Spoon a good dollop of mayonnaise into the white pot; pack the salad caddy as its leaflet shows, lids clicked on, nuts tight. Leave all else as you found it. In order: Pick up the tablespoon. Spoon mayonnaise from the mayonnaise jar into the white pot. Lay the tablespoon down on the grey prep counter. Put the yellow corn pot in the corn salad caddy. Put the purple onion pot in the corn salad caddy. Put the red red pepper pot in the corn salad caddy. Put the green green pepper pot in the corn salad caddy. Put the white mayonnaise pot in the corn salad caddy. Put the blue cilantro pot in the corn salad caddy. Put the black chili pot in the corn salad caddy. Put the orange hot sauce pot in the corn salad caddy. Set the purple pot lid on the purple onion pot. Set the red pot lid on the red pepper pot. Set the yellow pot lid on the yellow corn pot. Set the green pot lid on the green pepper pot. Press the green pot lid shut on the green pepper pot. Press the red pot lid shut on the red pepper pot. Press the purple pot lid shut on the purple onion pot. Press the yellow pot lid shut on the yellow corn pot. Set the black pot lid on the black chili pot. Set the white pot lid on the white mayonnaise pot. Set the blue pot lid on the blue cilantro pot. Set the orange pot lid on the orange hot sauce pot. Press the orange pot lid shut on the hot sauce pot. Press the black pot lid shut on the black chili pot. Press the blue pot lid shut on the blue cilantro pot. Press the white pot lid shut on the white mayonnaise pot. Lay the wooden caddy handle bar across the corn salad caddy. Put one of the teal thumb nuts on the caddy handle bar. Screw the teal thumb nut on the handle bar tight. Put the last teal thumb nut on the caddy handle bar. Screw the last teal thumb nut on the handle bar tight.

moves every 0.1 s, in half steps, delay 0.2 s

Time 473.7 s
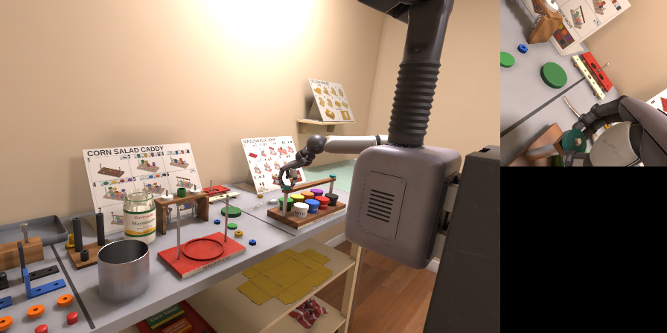C513 R539576511500600499435501576022t511522604i520557605m505556605r492536547e628526480

R498498500502634500500t504521493m500490496e404482528
R498498500502628498500t504519494i499490497m500491497
R500498500502594498500t504518494i499491497m500492497
R500498500502554498500t504517495i499492498
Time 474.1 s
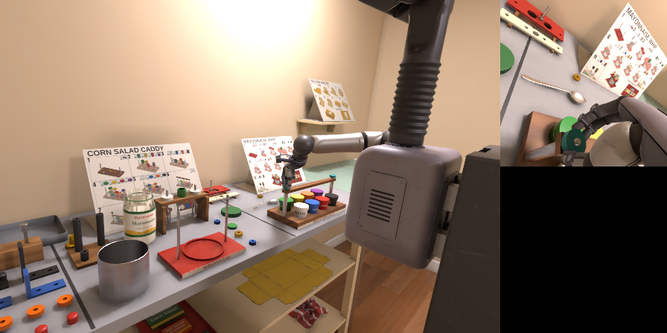C513 R539576511499600499502501600021t511522604i520556605m505556605r492536547e615523484

Rm500493497
Rt504517495i498493498
hold
R498498500t503516496m500494498
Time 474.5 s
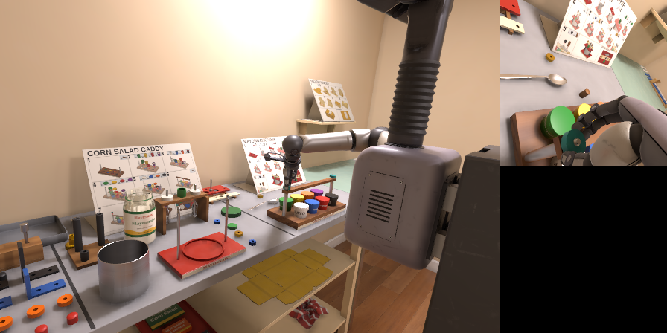C513 R539576511499600501525500597022t512521604i520556605m505555605r492536547e609523485

Rt502508498i500496499m500497499
Rt500501500i501500500m500499500
R498498500500478500500t500499500i501502500m500501500
R498498498500440500500t500498500i500503500m500503500
R498496498500404500500t500497500i500504500m500504500e582516484
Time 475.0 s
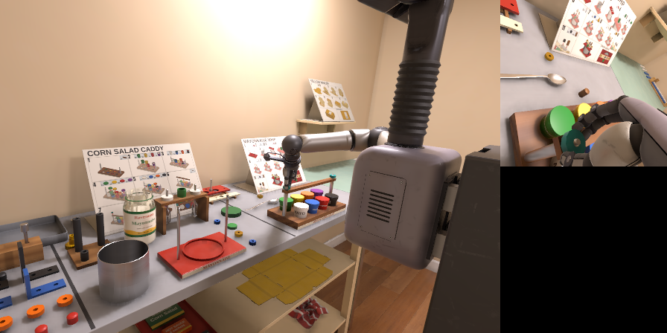C513 R539576511499600500525500597024t512520605i520556605m505556605r492536547e609523485

R500496496500380500500t500494500i500506500m500507500r500499502
R500496496500372500500t501495500i500505500r500499504
R500496496502368500500t501497500i500504500r500499504
R498496496502370502500r500499505
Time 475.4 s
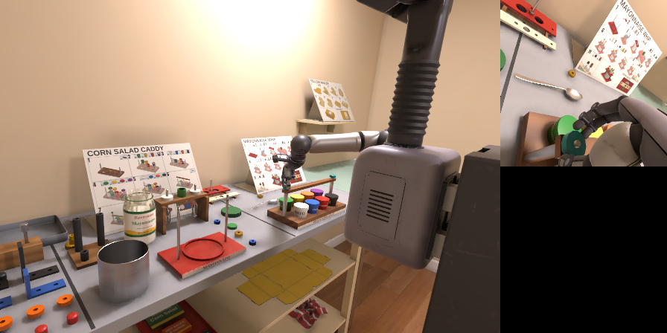C513 R539576511500600499475501597034t512515605i520562605m505562605r492535548e622525482

R498498498502372502500r500499505
R498498500502374502500
R500496500504374504500
R498496500502372504500e476508512
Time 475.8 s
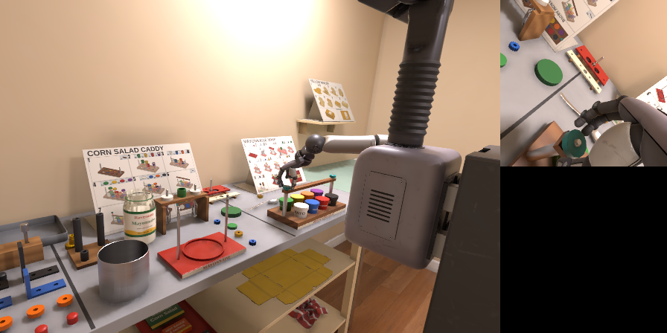C513 R539576511501600498413502549038t512513605i520564605m505564605r492534555e630527479

R498496498502370504500
R496496496500368502500
R496496496500368504500
R496496496500366504500
